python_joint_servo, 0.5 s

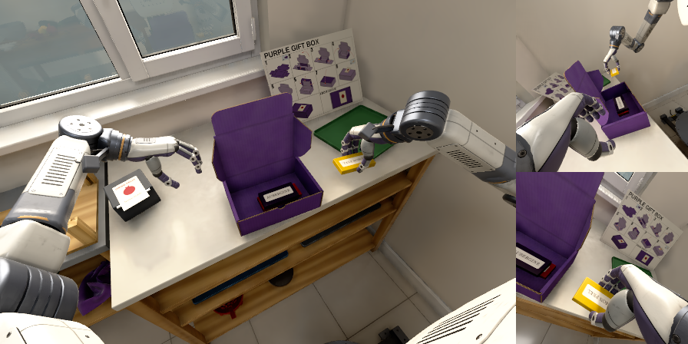R joints 23 42 -23 131 30 -95 51, 482 -222 974, 1 11 -99, 99 -13 0, 47, tips 15 16 124, 21 78 125, 4 77 125, -13 76 122, -28 74 109. L joints 76 38 -72 54 132 -88 -72, 605 203 1031, -22 -30 -93, -4 95 -30, 50, tips 16 -14 124, 21 -79 125, 4 -79 125, -12 -80 122, -28 -82 109. Torso joints 736. Base. Camera 157 179 1440, 65 -24 -72, -43 -90 -9
right.servo_j([0.398, 0.740, -0.408, 2.278, 0.528, -1.659, 0.897])
right.gripper.move(0.047)
right.move_thumb(0.015, 0.016, 0.124)
right.move_index(0.021, 0.078, 0.125)
right.move_middle(0.004, 0.077, 0.125)
right.move_ring(-0.013, 0.076, 0.122)
right.move_little(-0.028, 0.074, 0.109)
left.servo_j([1.334, 0.663, -1.264, 0.937, 2.301, -1.531, -1.248])
left.gripper.move(0.050)
left.move_thumb(0.016, -0.014, 0.124)
left.move_index(0.021, -0.079, 0.125)
left.move_middle(0.004, -0.079, 0.125)
left.move_ring(-0.012, -0.080, 0.122)
left.move_little(-0.028, -0.082, 0.109)
torso.move(0.736)
base.move(0.000, 0.000, 0.000)

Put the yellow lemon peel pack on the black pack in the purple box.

right.servo_j([0.570, 0.452, -0.676, 2.223, 0.325, -1.827, 0.977])
right.gripper.move(0.032)
right.move_thumb(0.015, 0.031, 0.122)
right.move_index(0.021, 0.069, 0.124)
right.move_middle(0.004, 0.074, 0.124)
right.move_ring(-0.012, 0.074, 0.121)
left.servo_j([1.334, 0.663, -1.263, 0.938, 2.301, -1.530, -1.248])
left.move_index(0.021, -0.080, 0.125)
left.move_ring(-0.013, -0.080, 0.122)
left.move_little(-0.027, -0.082, 0.109)
